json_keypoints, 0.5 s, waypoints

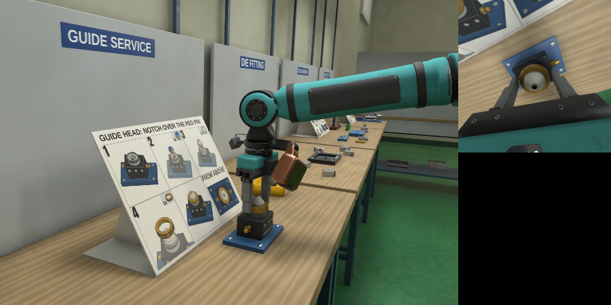R 500 213 86, 0 0 -100, 11 -99 0, 67. Camera 5 847 368, 67 -72 -20, -73 -68 3
{"arm": {"points": [500.1, 213.1, 205.8, 495.7, 256.8, 86.0, 504.8, 170.1, 85.7]}}

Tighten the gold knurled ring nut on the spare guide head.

{"arm": {"points": [500.6, 213.5, 205.3, 495.4, 246.3, 85.4, 505.4, 180.8, 85.3]}}
